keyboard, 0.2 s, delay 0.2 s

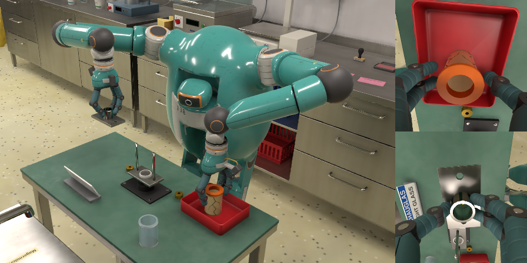R -274 572 1231, 0 100 0, 68 0 73, 23, tips 0 -20 145, 12 20 146, -12 19 147. L 67 702 970, 0 100 0, -68 0 -73, 61, tips 0 40 145, 12 -39 147, -12 -38 146. Base. Camera 763, 1 46 89, 100 -3 0

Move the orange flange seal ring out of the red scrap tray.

R> x15 L> r7 z2
